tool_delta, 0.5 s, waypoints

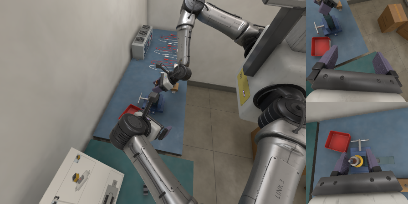R 37 567 564, -74 67 7, 10 0 99, 46. L 29 455 267, 49 67 56, 75 0 -66, 94. Base. Camera 735, 3 78 62, 100 -3 0

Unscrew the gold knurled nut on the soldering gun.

R499502499405500586500 L500500499 B500500500
